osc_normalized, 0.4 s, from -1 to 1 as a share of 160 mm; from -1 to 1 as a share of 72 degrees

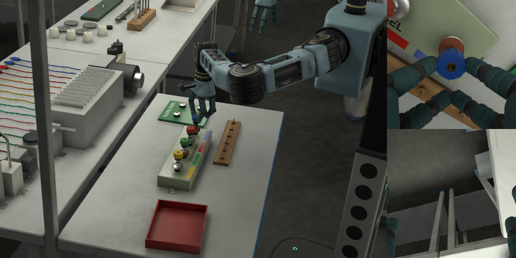R 426 -205 284, 0 0 -100, 0 100 0, 112, tips 19 -66 131, 19 66 131, -19 66 131, -19 -66 131. L 426 273 104, 0 0 -100, 81 -58 0, 22, tips 18 19 131, 19 -19 131, -19 -6 127, -19 6 126. Base. Camera -331 1830 981, 40 -79 -47, -88 -48 6

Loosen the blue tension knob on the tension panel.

[0.000, 0.000, 0.000, 0.000, 0.000, 0.000, -1.00, 0.000, 0.000, 0.000, 0.000, 0.000, 0.000, 0.000, 0.000, 0.000, 0.000, 0.000, 0.000, 0.102, 0.009, 0.001, 0.004, -0.002, 0.713, 0.88, 0.000, 0.000, 0.000, 0.000, 0.000, 0.000, 0.000, 0.000, 0.000, 0.000, 0.000, 0.000, 0.000, 0.000, 0.000]
